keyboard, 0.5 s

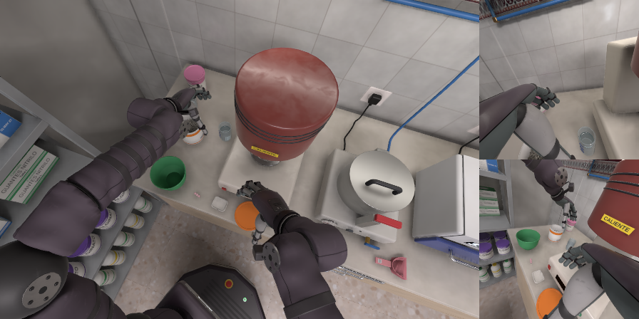R 31 630 93, -32 94 -8, -27 -1 96, 114, tips 15 -25 137, 21 110 140, 4 110 141, -13 110 136, -28 111 118. L -105 642 435, 42 90 11, -1 12 -99, 114, tips 15 25 137, 21 -110 141, 4 -109 141, -13 -110 136, -28 -109 119. Camera 828, 1 92 39, 100 -1 0

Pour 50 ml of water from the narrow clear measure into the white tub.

R> a1 r5 s1 e4 j1 L> d1 r1
